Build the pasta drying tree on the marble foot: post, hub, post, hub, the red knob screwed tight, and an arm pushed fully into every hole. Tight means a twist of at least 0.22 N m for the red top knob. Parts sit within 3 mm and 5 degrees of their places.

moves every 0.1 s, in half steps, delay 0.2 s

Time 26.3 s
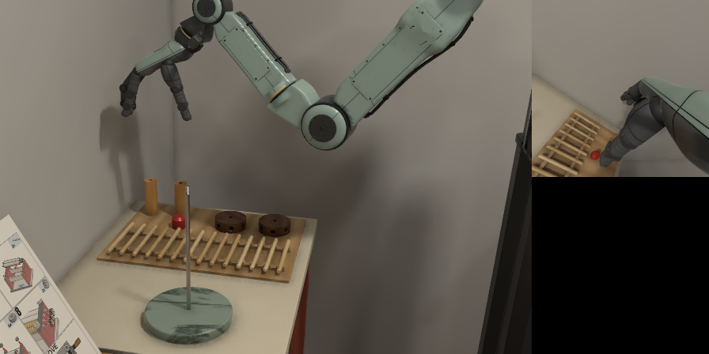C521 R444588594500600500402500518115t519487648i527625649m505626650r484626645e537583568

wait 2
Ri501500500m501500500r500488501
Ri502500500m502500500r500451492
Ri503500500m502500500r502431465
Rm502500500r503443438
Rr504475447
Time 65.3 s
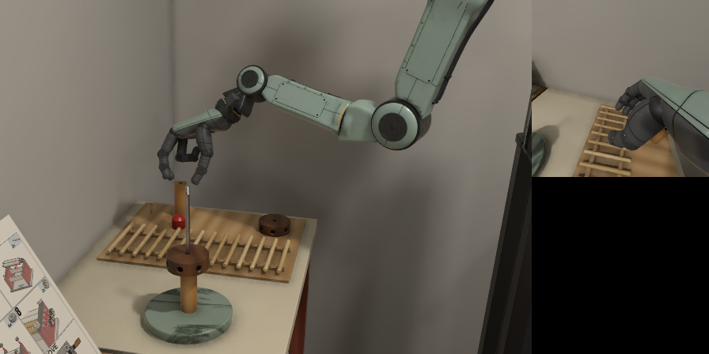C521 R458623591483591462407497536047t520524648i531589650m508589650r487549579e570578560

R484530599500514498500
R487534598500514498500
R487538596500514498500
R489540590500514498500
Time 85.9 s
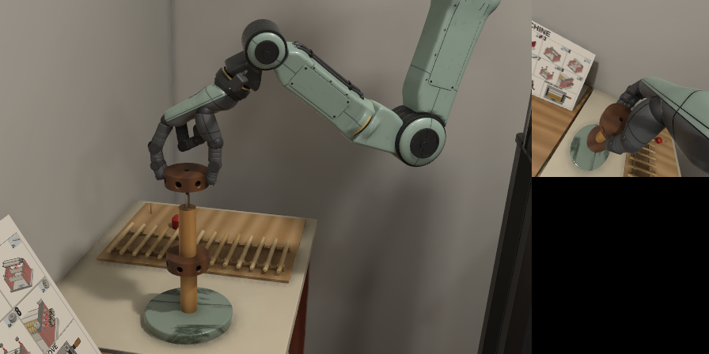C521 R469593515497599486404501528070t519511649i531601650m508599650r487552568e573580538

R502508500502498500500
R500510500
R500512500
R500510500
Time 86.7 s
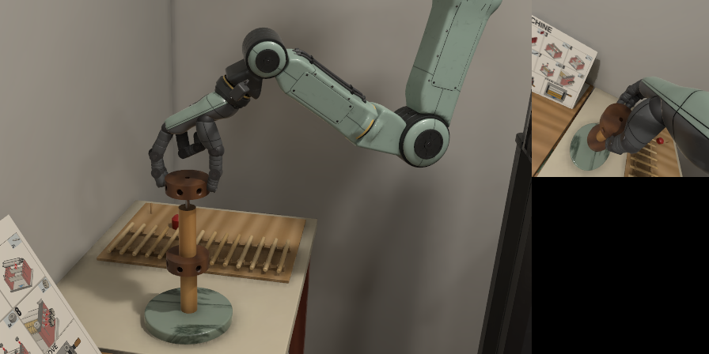C521 R470597515497599487404500527070t519511649i531601650m508599650r487552568e575581539

R500536500
R500534500
R500522500
R502516500
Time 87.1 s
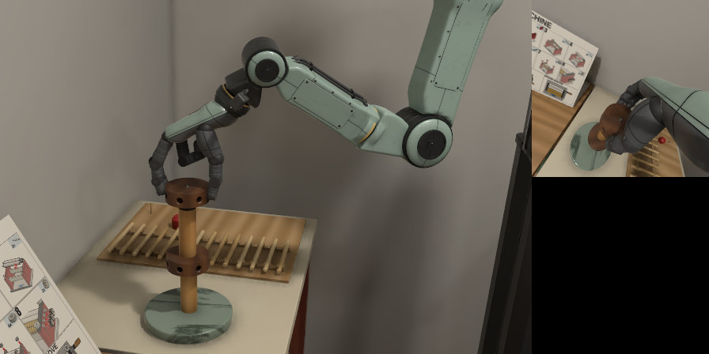C521 R470602515497599487404501526070t519511649i531601650m508599650r487552568e577581539

R500512500
R500506500
hold
hold
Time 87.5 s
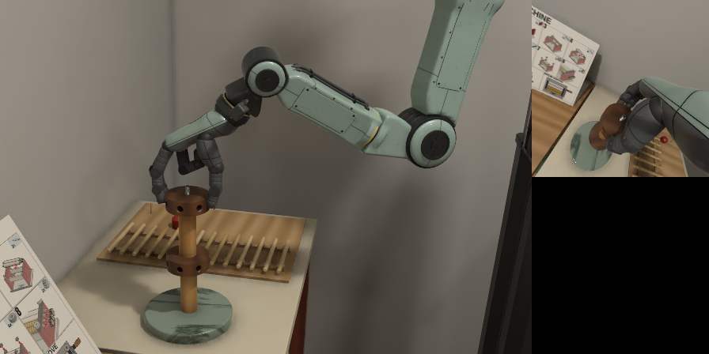C521 R470605515497599487404500527070t519511649i531601650m508599650r487552568e578581540

Rt501519499i499490500m499491499
Rt500506500i500497500m500497500
Rt500499500i500501500m500501500
hold
Ri500501500m500501500
Rt500499500m500501500
Rt500497500i500503500m500503500
Rt500494500i500507500m500508500r500499503
Rt500492500i500509500m500512500r500499506
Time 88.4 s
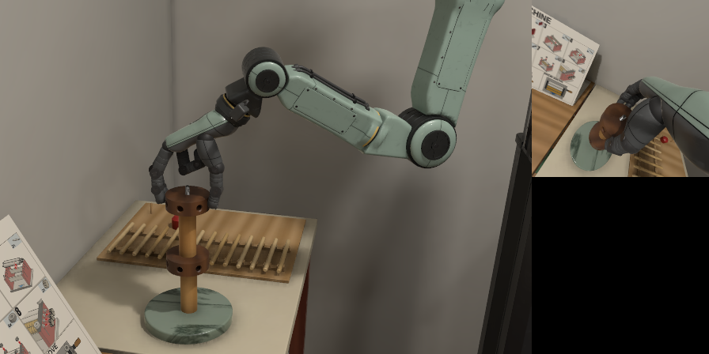C521 R470605515497599487404500527075t519508649i531603650m508601650r487552568e579581540

Rt500493500r500499506
Rt500496500r500499506
Rm500501500r500499505
Rr500498505
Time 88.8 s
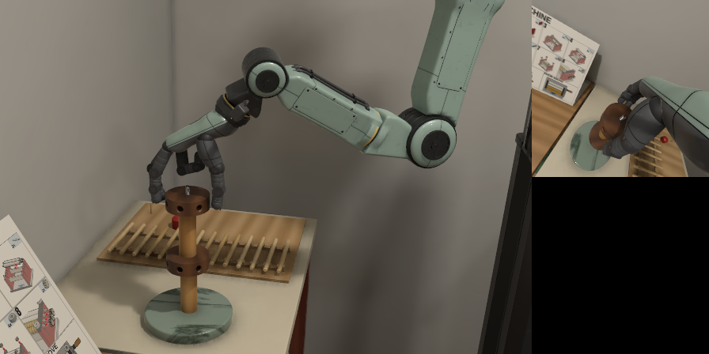C521 R470605515497599487404500527095t519499649i531613650m508613650r487550574e579581540

Rr500499503
hold
hold
R501478504t500503500i499496500m500496500
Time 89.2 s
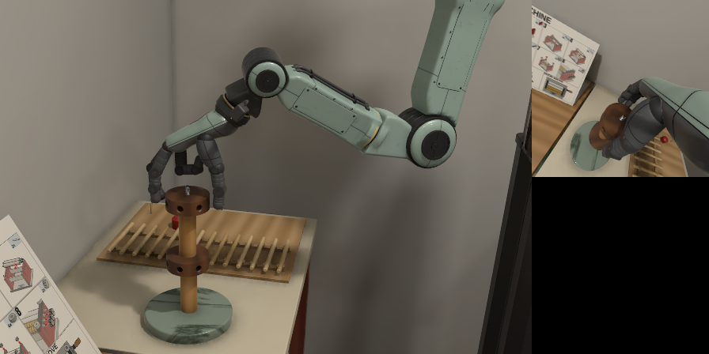C521 R470605515497599487404500527096t519499649i531613650m508613650r487548579e579581540

R502458511t500507500i499492500m500493500
R499456531t500510500i500490500m500490500
R497466555502498499500t500511500i500490500m500490500
R493488579t500511500i500490500m500490500
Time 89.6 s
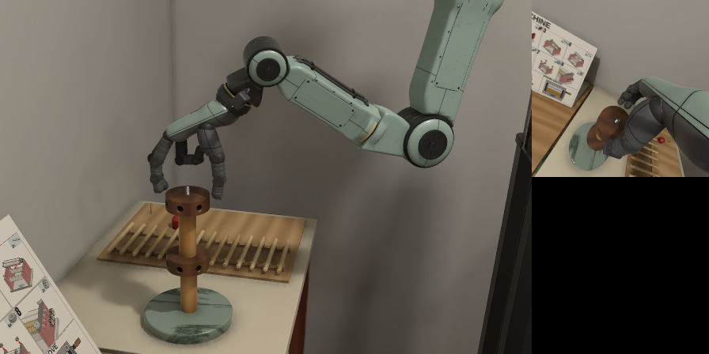C521 R470598519496599487404500527081t519505649i531605650m508606650r487548580e577581540

R489510596502498499500t500511500i500494500m500490500
R486528600504498499500t500508500i500495500m500495500
R485536597504498499500t500502500i500495500m500495500
R484542593504498499500t500498500i500500501m500499500
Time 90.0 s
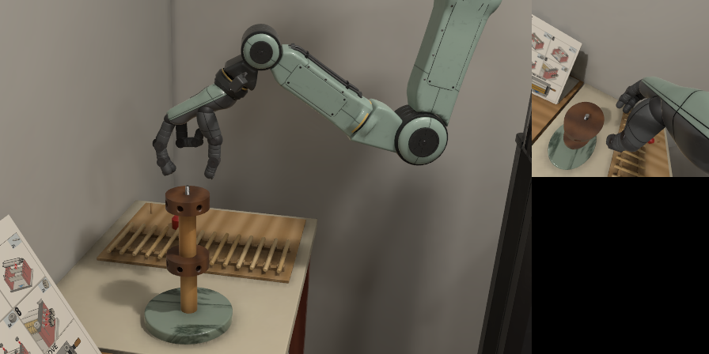C521 R468599538498599489403501525057t519519649i531595650m508594650r487548580e576581544

R482546590504498499500t500504500i500498500m500496500r500500499
R481552588504498499500t500501500m500499500r500500501
R481556586504498499500t500502500m500499500r500500501
R480558582504498501500m500501500
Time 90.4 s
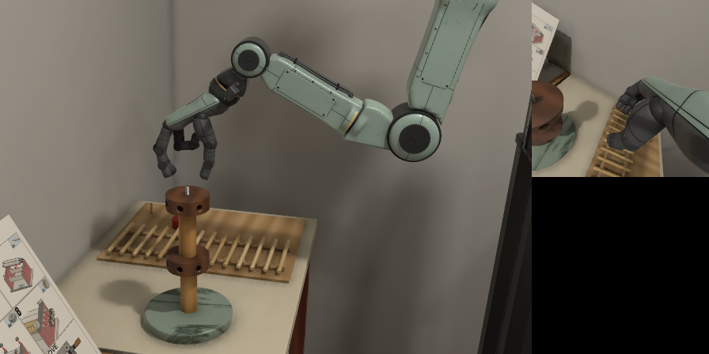C521 R464608556500600491403502523053t519520649i531593650m508591650r487548579e575581547

R480562582506498501500
R481562580
R481562580506500501500
R483564580506498501500
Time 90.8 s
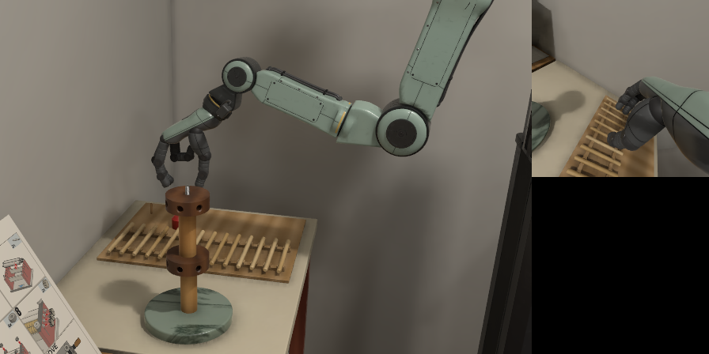C521 R460623577500600493402502521053t519520649i531592650m508592650r487548580e570579552

R483564580
R483564578504498501500
R481564578506498501500
R483564578506498501500
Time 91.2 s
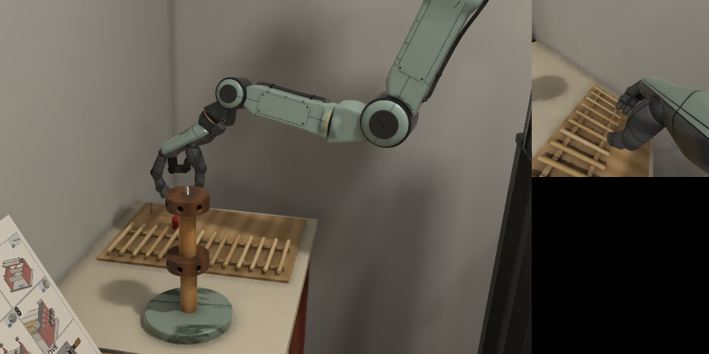C521 R456635592501600495402502520053t519520649i531592650m508592650r487548580e566577557

R487560573506498501500
R488550557
R493538537505500503500
R496520518
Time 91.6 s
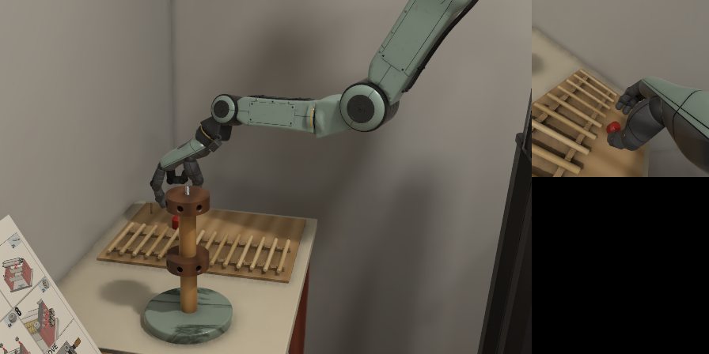C521 R453650610501600498402501518053t519520649i531592650m508592650r487548580e555571568

R499504504502500500500
R499498498
hold
hold
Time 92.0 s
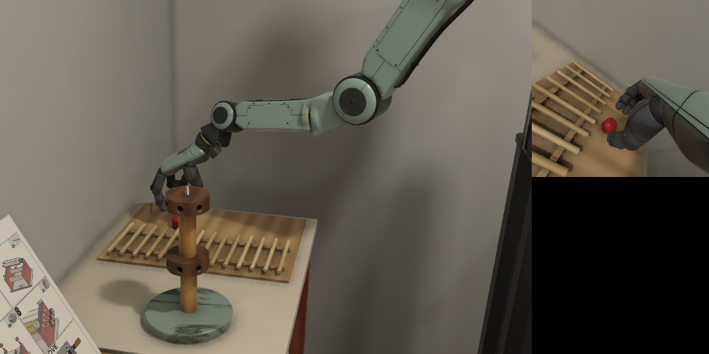C521 R453653613500600500402500518053t519520649i531592650m508592650r487548580e553570570

hold
R500522500
R500542500
R500546500
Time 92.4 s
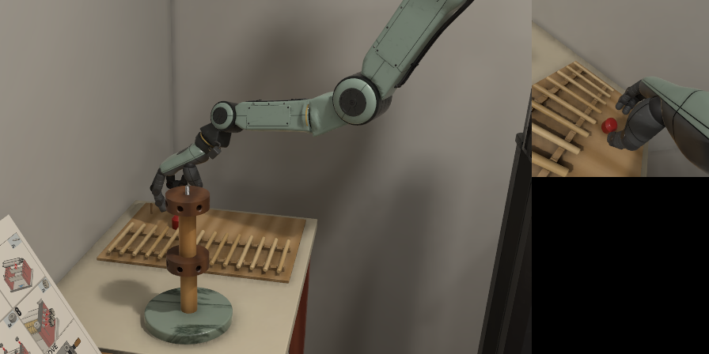C521 R452655613500600500402500518053t519520649i531592650m508592650r487548580e552570570

R500538500
R500522500
R502506500
hold
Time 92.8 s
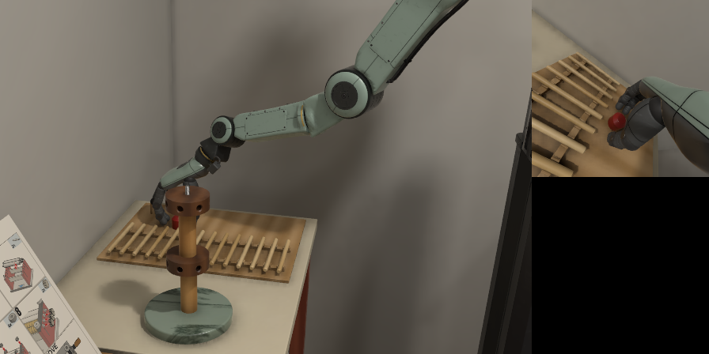C521 R453663613500600500402501518053t519520649i531592650m508592650r487548580e549567572

hold
Rt500502500i500499500m500498500
Rt500505500i500495500m500495500
Rt500505500m500495500
